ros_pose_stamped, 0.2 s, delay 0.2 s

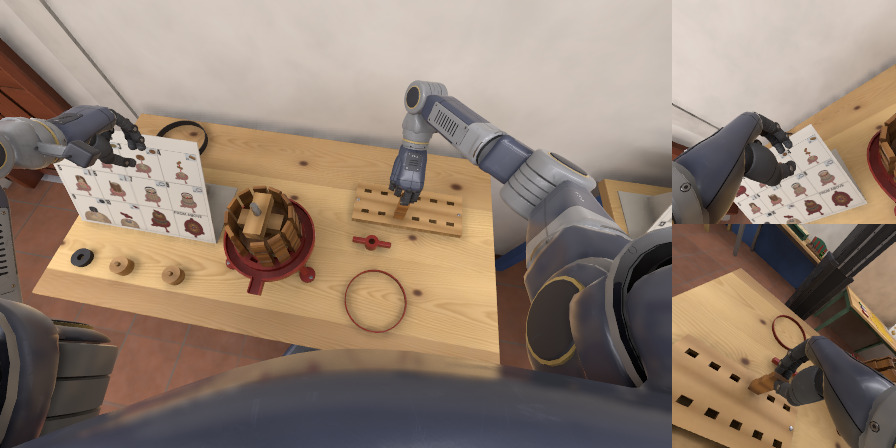R 461 -222 139, 0 0 -100, -97 26 0, 5, tips 15 37 124, 23 57 125, 6 57 125, -10 41 59, -21 41 54. L 474 341 358, 17 -4 -98, -96 20 -18, 18, tips 15 -30 125, 24 -63 126, 6 -63 126, -10 -41 66, -22 -39 60. Base. Head -5 65. Camera 94 -5 794, 42 -4 -91, -9 -100 0
right_pose: {position: {x: 0.4612, y: -0.2221, z: 0.1394}, orientation: {x: 0.609, y: -0.793, z: -0.002, w: 0.001}}
right_gripper: {position: 0.0047}
right_thumb: {thumb_x: 0.0153, thumb_y: 0.0371, thumb_z: 0.1241}
right_index: {index_x: 0.0230, index_y: 0.0571, index_z: 0.1254}
right_middle: {middle_x: 0.0063, middle_y: 0.0566, middle_z: 0.1253}
right_ring: {ring_x: -0.0096, ring_y: 0.0407, ring_z: 0.0589}
right_little: {little_x: -0.0214, little_y: 0.0408, little_z: 0.0537}
left_pose: {position: {x: 0.4739, y: 0.3406, z: 0.3581}, orientation: {x: -0.630, y: 0.772, z: -0.070, w: 0.054}}
left_gripper: {position: 0.0179}
left_thumb: {thumb_x: 0.0147, thumb_y: -0.0302, thumb_z: 0.1246}
left_index: {index_x: 0.0235, index_y: -0.0630, index_z: 0.1256}
left_middle: {middle_x: 0.0060, middle_y: -0.0631, middle_z: 0.1255}
left_ring: {ring_x: -0.0100, ring_y: -0.0405, ring_z: 0.0660}
left_little: {little_x: -0.0216, little_y: -0.0390, little_z: 0.0596}
base: {forward: 0.0000, left: 0.0000, turn_left: 0.000}
head: {pan: -0.089, tilt: 1.135}

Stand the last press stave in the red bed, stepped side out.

right_pose: {position: {x: 0.4620, y: -0.2223, z: 0.2052}, orientation: {x: 0.608, y: -0.794, z: -0.002, w: 0.000}}
right_gripper: {position: 0.0000}
right_thumb: {thumb_x: 0.0170, thumb_y: 0.0564, thumb_z: 0.1164}
right_index: {index_x: 0.0216, index_y: 0.0481, index_z: 0.1213}
right_middle: {middle_x: 0.0056, middle_y: 0.0470, middle_z: 0.1210}
right_ring: {ring_x: -0.0105, ring_y: 0.0424, ring_z: 0.0565}
right_little: {little_x: -0.0214, little_y: 0.0419, little_z: 0.0504}
left_pose: {position: {x: 0.4739, y: 0.3404, z: 0.3581}, orientation: {x: -0.630, y: 0.772, z: -0.070, w: 0.054}}
left_gripper: {position: 0.0181}
left_thumb: {thumb_x: 0.0148, thumb_y: -0.0302, thumb_z: 0.1246}
left_middle: {middle_x: 0.0060, middle_y: -0.0632, middle_z: 0.1255}
left_ring: {ring_x: -0.0100, ring_y: -0.0405, ring_z: 0.0662}
left_little: {little_x: -0.0208, little_y: -0.0389, little_z: 0.0589}
base: {forward: 0.0000, left: -0.0001, turn_left: 0.000}
